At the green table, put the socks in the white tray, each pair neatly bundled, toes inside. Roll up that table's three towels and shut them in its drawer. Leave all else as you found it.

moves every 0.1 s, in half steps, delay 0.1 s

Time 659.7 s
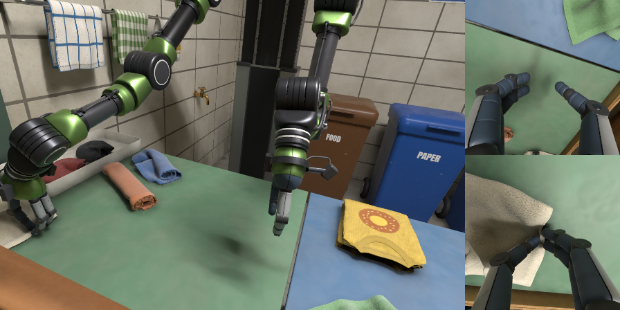C525 R391613373501600500599499487001t500489646i512507647m488507648e442530446 L527580353500600500483500401039t500529645i512472647m488472647e562558444

Rt500501499i500493499
Rt500508497i500495498m500493497
Rt500513495i500493496m500490495
Rt500516494i500491495m500488494
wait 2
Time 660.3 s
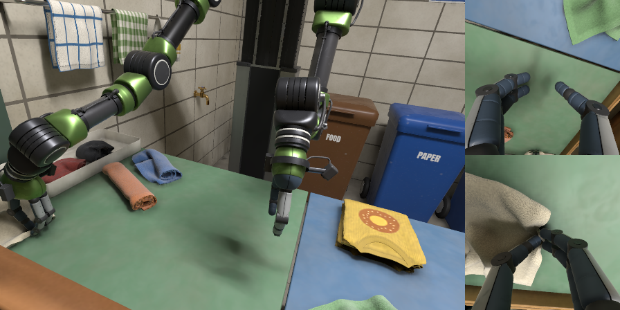C525 R391613373501600500599499487000t500489646i512504647m488505648e442530446 L527580353500600500483500401039t500529645i512472647m488472647e562558444

Rt500514494
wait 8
R502498504
R504494503
R505486502500496500500
R507476501501494502500
R511462499500490504500
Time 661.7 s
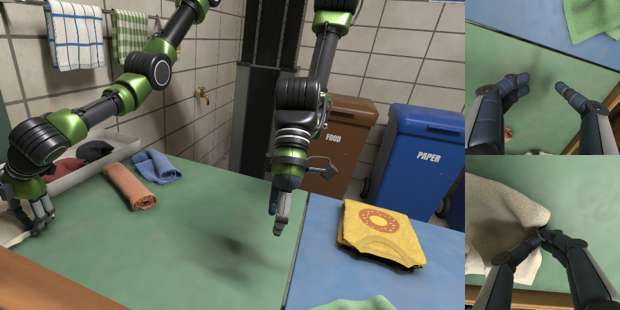C525 R391612373501600500599499488000t500490646i512504647m488505648e442531447 L527580353500600500483500401039t500529645i512472647m488472647e562558444

R516446496500488504500
R523430493498482505500
R528416490499478507500
R537406488500474509500
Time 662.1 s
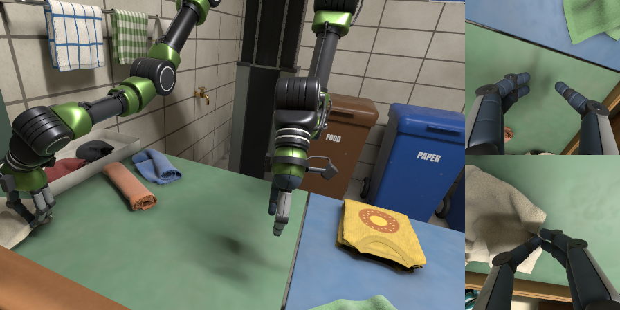C525 R393604372498600500600502495000t500491646i512504647m488504648e446536451 L527580353500600500483500401039t500529645i512472647m488472647e562558444

R542400485499470512500
R550398483500466513500
R553396481498464514500
R559396479498464517500
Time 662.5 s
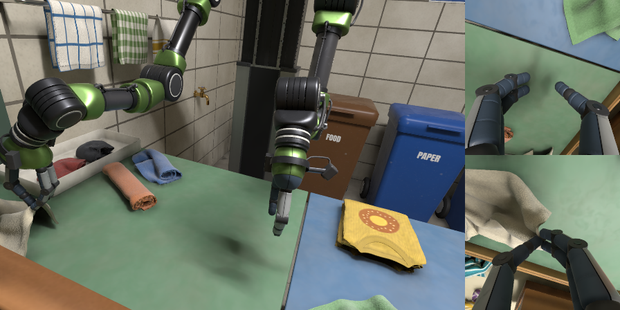C525 R400588369492600499599509512000t500491646i512504647m488504647e451540454 L527580353500600500483500401039t500529645i512472647m488472647e562558444

R561398480496464518500
R564400480496462518500
R567402477495462516500
R568404479493462517500
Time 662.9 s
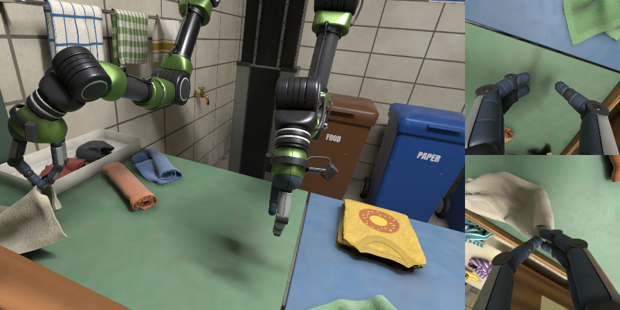C525 R410571365482598494593519532000t500491646i512504647m488504647e457543456 L527580353500600500483500401039t500529645i512472647m488472647e562558444

R569406476492464515500
R569406478492464515500
R572408478493466513500
R574408482491466514500
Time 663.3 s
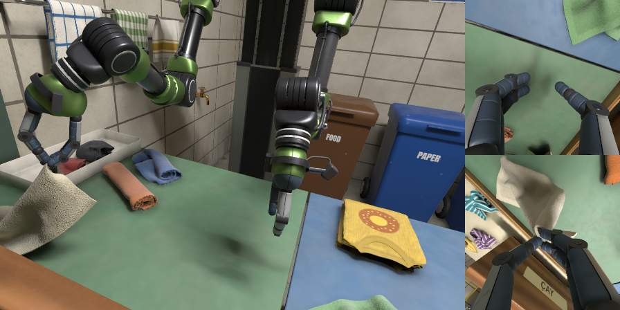C525 R420556361476596486583528549000t500491646i512504647m488503647e462543455 L527580353500600500483500401039t500529645i512472647m488472647e562558444

R577408483490468512500
R580410486490468512500
R581410487491470509500
R584414488491470509500
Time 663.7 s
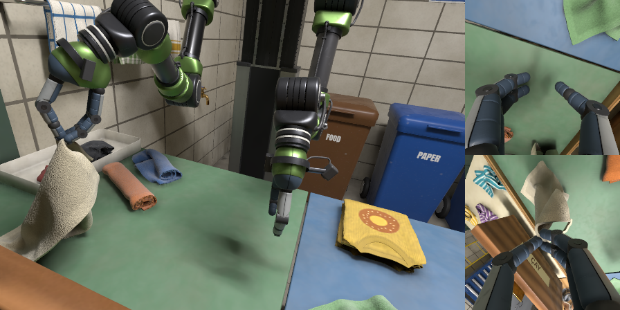C525 R433542358473593476570536561000t500491646i512504647m488503647e467543454 L527580353500600500483500401039t500529645i512472647m488472647e562558444

R585418490490470507500
R588424491492470506500
R590428492492470506500m500494497
R594434494494472505500
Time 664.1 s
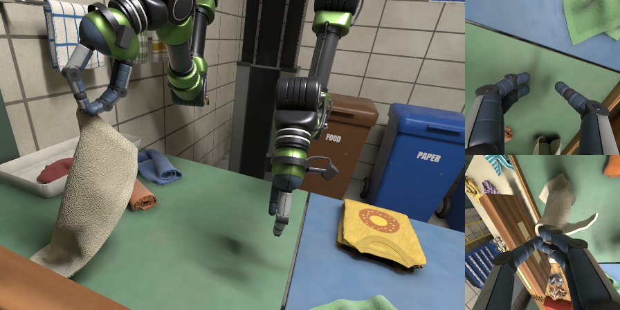C525 R447529355473591467557542570000t500493645i512504647m488500646e472541452 L528580353500600500483500401039t500529645i512472647m488472647e562558444

R595440496495472503500
R594446499495474503500
R591452502496476502500
R581460505496480502500 L499498503
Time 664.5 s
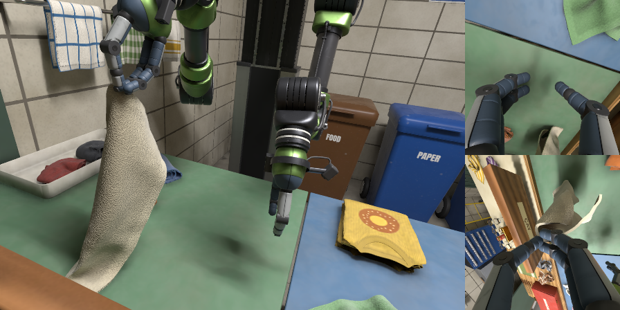C525 R462519354477589461545546577000t500493645i512504647m488500646e478539450 L528580353500600500483500401039t500529645i512472647m488472647e562558444

R571468506498484501500
R555478506498486501500
R540482504499490498500
R527488504499492498500
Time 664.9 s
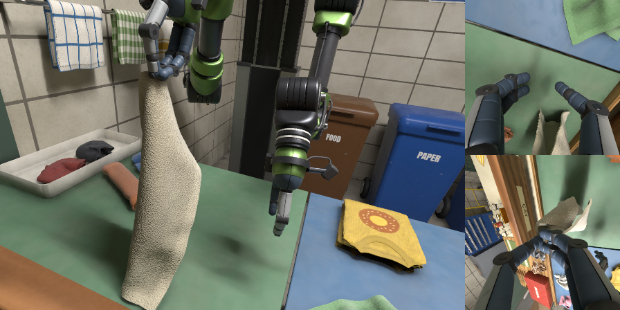C525 R473515354480588458537547580000t500493645i512504647m488500646e482538449 L528580353500600500483500401039t500529645i512472647m488472647e562558444

R515492503
R508496503
R504496503
hold
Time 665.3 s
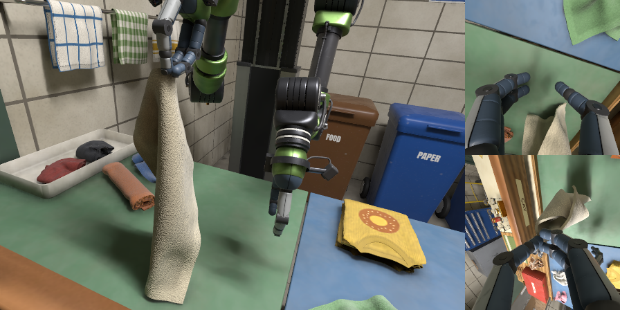C525 R476514354481588457536547581000t500493645i512504647m488500646e483537449 L527580353500600500483500401039t500529645i512472647m488472647e562558444

hold
hold
hold
hold
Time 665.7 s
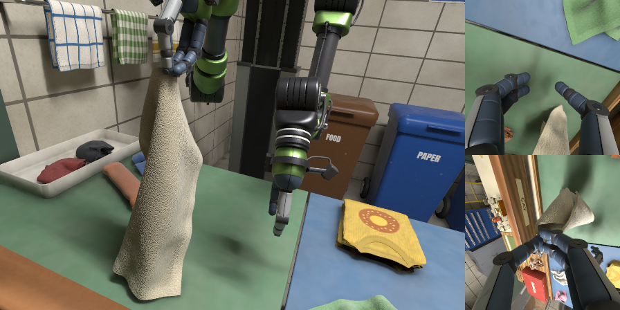C525 R476513354481588457536547581000t500493645i512504647m488500646e483537448 L528580353500600500483500401039t500529645i512472647m488472647e562558444

R497500504
hold
hold
R497498504
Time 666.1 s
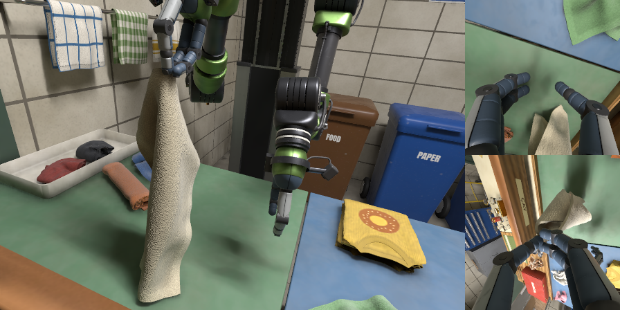C525 R476514354481588457536547581000t500493645i512504647m488500646e483537449 L528580353500600500483500401039t500529645i512472647m488472647e562558444

hold
hold
hold
hold
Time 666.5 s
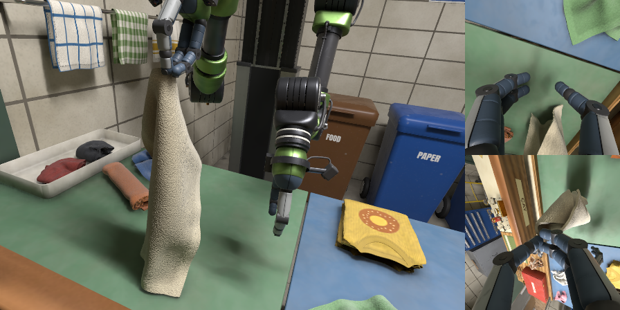C525 R476514354481588457536547581000t500493645i512504647m488500646e483537449 L528580353500600500483500401039t500529645i512472647m488472647e562558444

hold
hold
hold
hold
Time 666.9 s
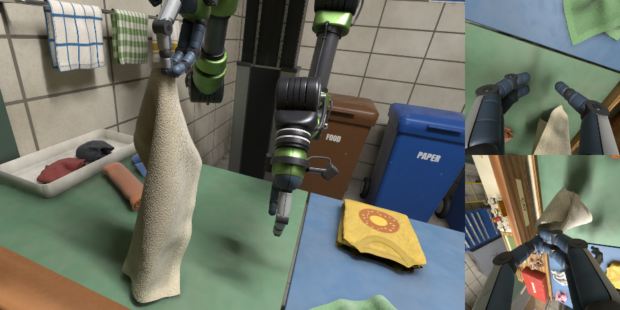C525 R476514354481588457536547581000t500493645i512504647m488500646e483537449 L528580353500600500483500401039t500529645i512472647m488472647e562558444

hold
hold
hold
hold
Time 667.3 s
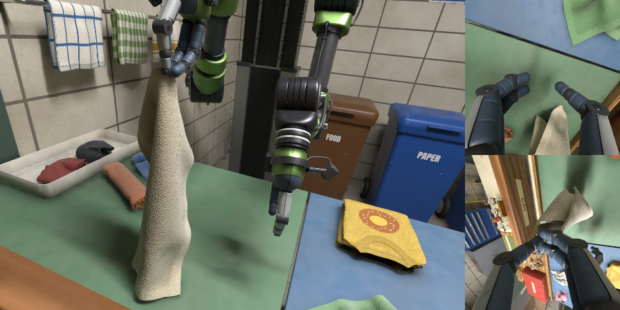C525 R476514354481588457536547581000t500493645i512504647m488500646e483537449 L528580353500600500483500401039t500529645i512472647m488472647e562558444

hold
hold
hold
hold
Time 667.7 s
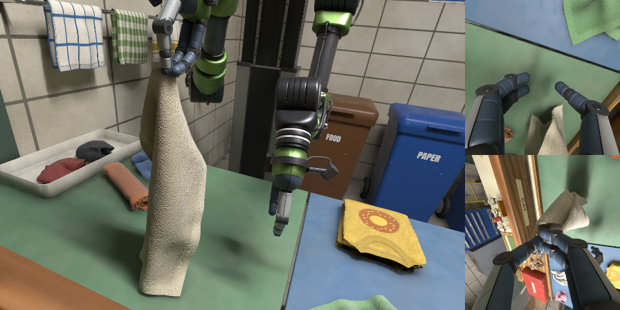C525 R476514354481588457536547581000t500493645i512504647m488500646e483537449 L528580353500600500483500401039t500529645i512472647m488472647e562558444

hold
hold
hold
hold
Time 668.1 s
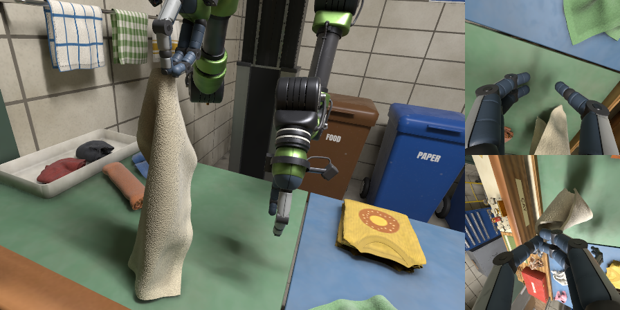C525 R476514354481588457536547581000t500493645i512504647m488500646e483537449 L528580353500600500483500401039t500529645i512472647m488472647e562558444

hold
hold
hold
hold
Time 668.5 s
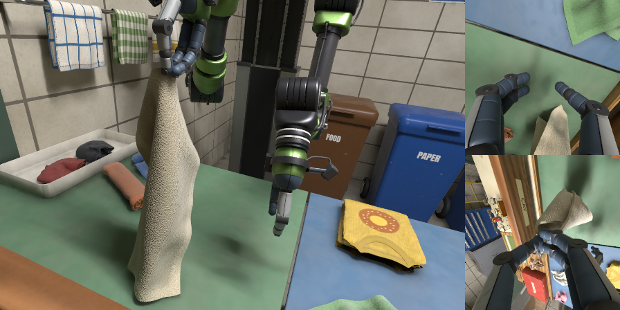C525 R476514354481588457536547581000t500493645i512504647m488500646e483537449 L528580353500600500483500401039t500529645i512472647m488472647e562558444

hold
hold
hold
hold
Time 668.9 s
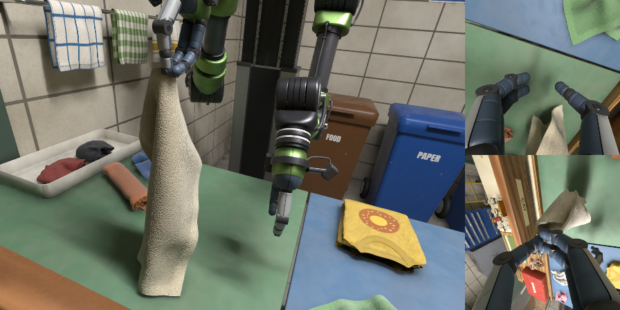C525 R476514354481588457536547581000t500493645i512504647m488500646e483537449 L528580353500600500483500401039t500529645i512472647m488472647e562558444

hold
hold
hold
hold
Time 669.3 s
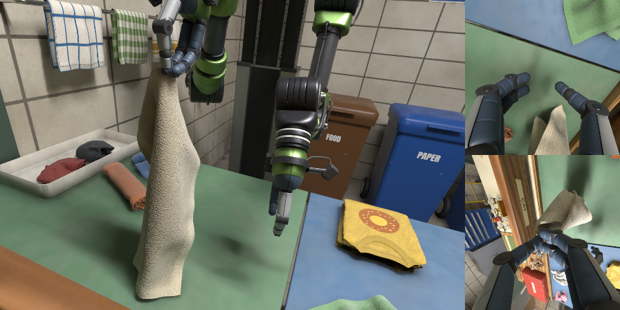C525 R476514354481588457536547581000t500493645i512504647m488500646e483537449 L528580353500600500483500401039t500529645i512472647m488472647e562558444

hold
hold
hold
hold
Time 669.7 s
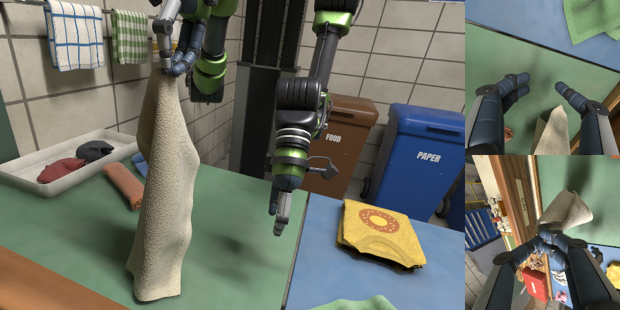C525 R476514354481588457536547581000t500493645i512504647m488500646e483537449 L528580353500600500483500401039t500529645i512472647m488472647e562558444

hold
hold
hold
hold
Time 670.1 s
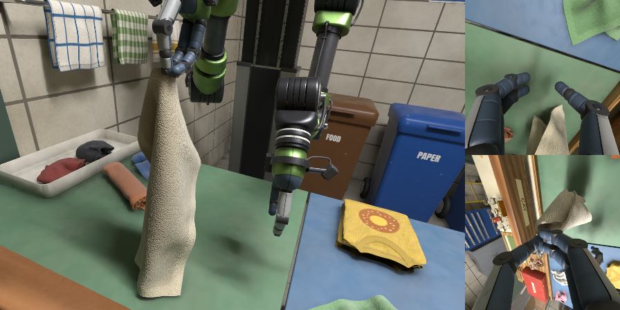C525 R476514354481588457536547581000t500493645i512504647m488500646e483537449 L528580353500600500483500401039t500529645i512472647m488472647e562558444

hold
hold
hold
hold
